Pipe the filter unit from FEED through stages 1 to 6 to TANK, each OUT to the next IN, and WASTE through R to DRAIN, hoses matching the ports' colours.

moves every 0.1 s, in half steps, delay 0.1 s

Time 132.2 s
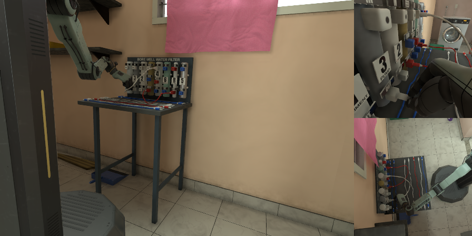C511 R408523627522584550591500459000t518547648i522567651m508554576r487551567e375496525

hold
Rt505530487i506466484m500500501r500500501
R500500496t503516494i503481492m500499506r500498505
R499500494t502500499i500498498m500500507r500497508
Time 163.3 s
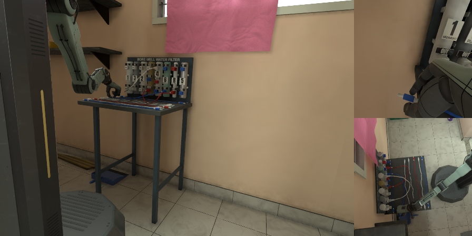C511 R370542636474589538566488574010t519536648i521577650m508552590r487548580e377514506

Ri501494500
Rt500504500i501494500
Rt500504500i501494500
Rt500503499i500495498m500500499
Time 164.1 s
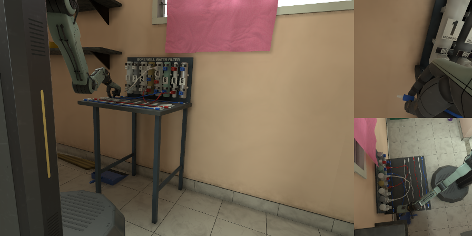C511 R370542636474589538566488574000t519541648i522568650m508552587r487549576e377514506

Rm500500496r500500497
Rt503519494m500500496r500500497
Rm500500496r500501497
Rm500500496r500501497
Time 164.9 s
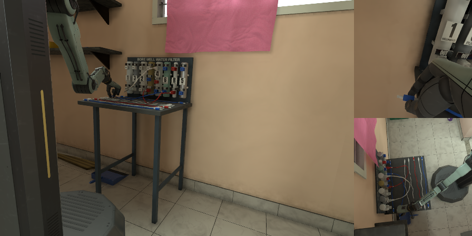C511 R370539635475589538567488574000t519541648i523568650m508553577r487550569e377514506

R492446433497508495500t504519494m500501499r500502498
R486460400496512493500
R482472381495516491500
R482476377496520493500
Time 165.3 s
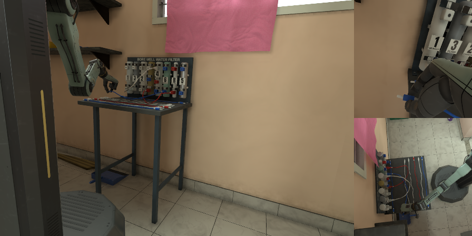C511 R368528619481591538571486569000t519542648i523568650m508554576r487552567e374521495

R484476376497522495500
R485478375498524497500
R493478375500526500500
R504480375501528502500
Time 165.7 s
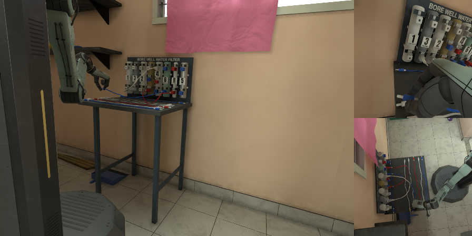C511 R365523592491591541582483555000t519542648i523568650m508554576r487552567e371527480

R522482379501532502500
R542484384503534501500
R564486399504534500500
R587486418503534498500t505519494
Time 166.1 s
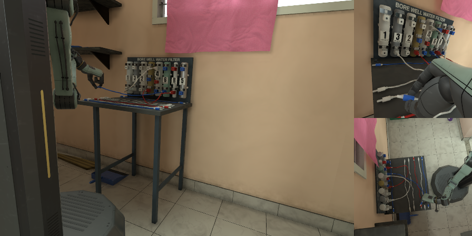C511 R372518566500589545592483534000t519542648i523568650m508554576r487552567e374532467

R603482454503536498500
R609478497506538499500
R606472536506538499500
R598468561503536498500
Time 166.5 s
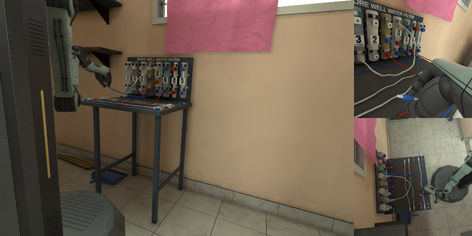C511 R394514560512587548598482508000t519542648i523568650m508554576r487552567e377531470

R589466578505534497500
R585466587506532499500
R583466588506532499500
R581466589506530499500
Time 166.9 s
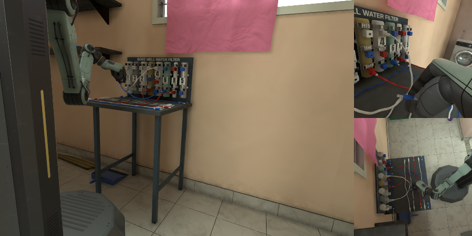C511 R414507577524585547597482483000t520542648i523568650m508554576r487552567e379523492

R579468589506528499500
R575474586506524499500
R564486583505518497500
R551502581503510498500
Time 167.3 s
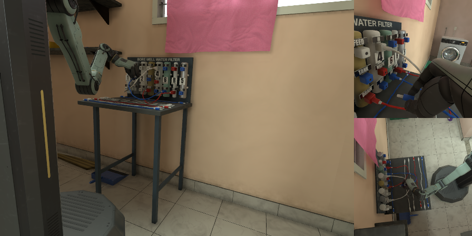C511 R431501595533584544592483464000t520542648i523568650m508554576r487552567e384511510

R538510570503504498500
R528510557
R517506538
R508500518
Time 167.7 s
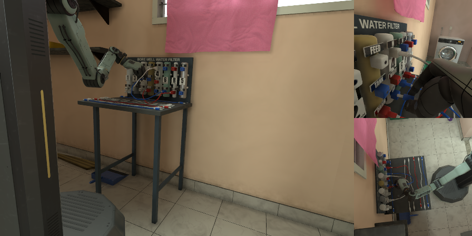C511 R439502609535583544590482461000t520542648i523568650m508554576r487552567e387504518

hold
R500500500500500500500
hold
hold
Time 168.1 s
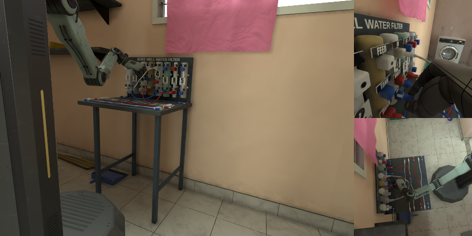C511 R439502610535583544590482461000t520542648i523568650m508554576r487552567e387503518

hold
R501500506497510502500
R503502512493518504500
R503500512493514504500
R502500508t505519494i502483494
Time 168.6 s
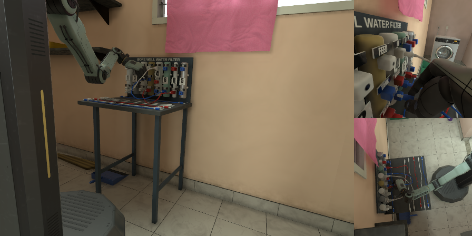C511 R440503612537584538587482454000t520542648i523568650m508554576r487552567e387498523

R504498507
R504500507
R503500510
R503500510
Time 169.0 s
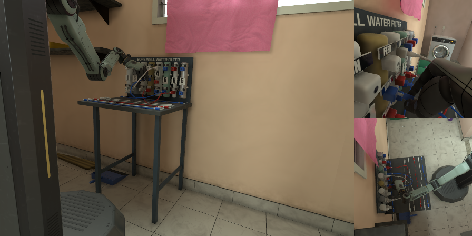C511 R440503613537585537587483453000t522542648i521569650m508554576r487552567e388496525

R504498511
R506500515
R507502519
R505502516t499509497
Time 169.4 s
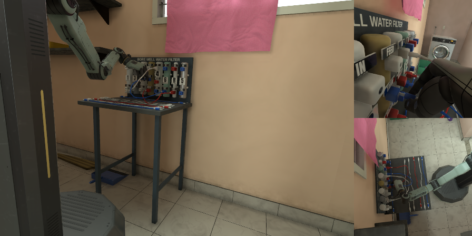C511 R441503616537585537587483453000t523549647i523562649m508554576r487552567e388494526

Rt498511496i502487495
Rt497495502i499504502m500498513r500496513
Rt498498502i500501502m500498514
Rt498500501i500499501
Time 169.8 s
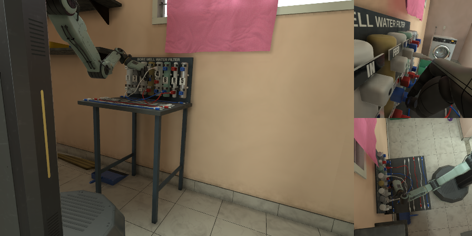C511 R441503617537585537587483453000t521547648i522564650m508552583r487549574e388493527

Rt499504501
Rt500502499i501496499
Rt501509497i502489497m500500498r500500498
Rt500506498i501492498m500499496r500500496
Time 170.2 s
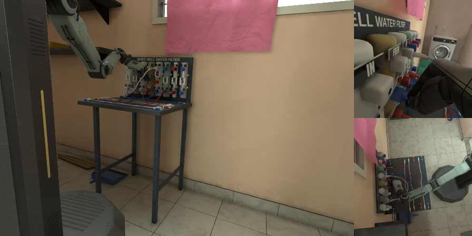C511 R441503617537585537587483453000t520547649i523563651m508552590r487548580e388493527

Rt500504499i500496499
Rm500500496r500500496
Rt500504499i500498499m500500497r500501497
Ri501497499m500501497
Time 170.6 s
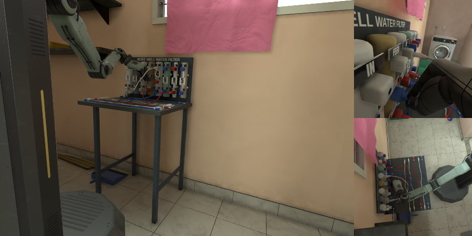C511 R441503617537585537587483453000t519547649i522562650m508552585r487548575e388493527

hold
R497494495t501502499i501498500m500501500r500500501
R491486489t500497499i499504500m500500503r500500503
R483478471500498500500t500493500i499508500m500500506r500499506
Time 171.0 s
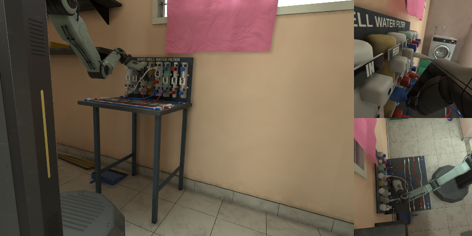C511 R441502616537585537587483453000t519547649i523563651m508553583r487549574e388494526

R474476450502494499500t500493500i498512500m500500506
R470482436503490498500i499508499
R468488428503490498500t500498500
R465496423503488498500t500501500i500499500
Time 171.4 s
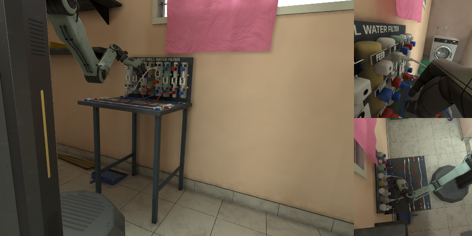C511 R435497605536584541589483458003t519540648i521572650m508553590r487548579e385504517

R459504420501486497500t500501500i500499500
R450508421495480499500
R440512424485472495500
R435516431476464491500
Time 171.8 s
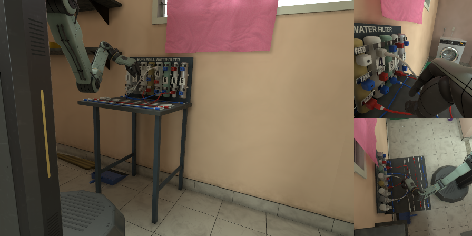C511 R425498588531584545594481471002t519541648i521571650m508553590r487548579e380517502

R437516442467460487500
R440514447463458484500
R438514448462456483500
R440514452464456482500
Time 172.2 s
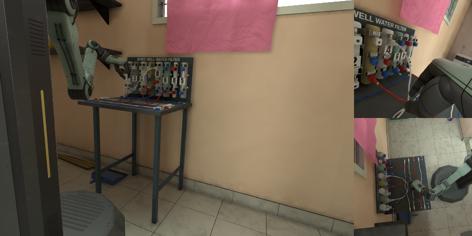C511 R411501575528590533595468506002t519541648i521571650m508553590r487548579e376523490

R441516458465456479500
R444518467464458477500
R450518478465458476500
R456520491467458475500
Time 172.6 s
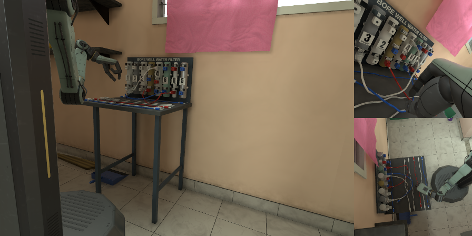C511 R398505566535592518580460545002t519541648i521571650m508553590r487548579e373527481

R460524507468458472500
R466526522468460472500
R473528537470460471500
R479530551471460470500
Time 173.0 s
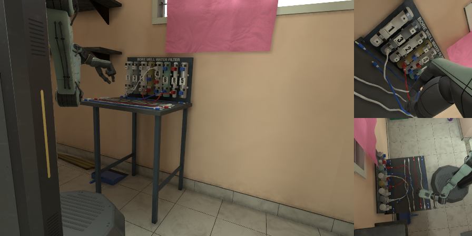C511 R391509568550586509552462576002t519541648i521571650m508553590r487548579e372528478

R486532564470460469500
R493534580472460468500
R500538597473458469500
R505540608474458471500
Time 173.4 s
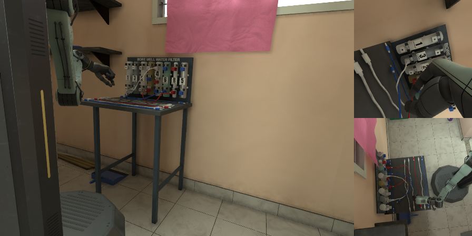C511 R389516584568573508517473595002t519541648i521571650m508553590r487548579e372527482

R508540613475458473500
R509542615476456475500
R510542617479456475500
R509534596485466481500
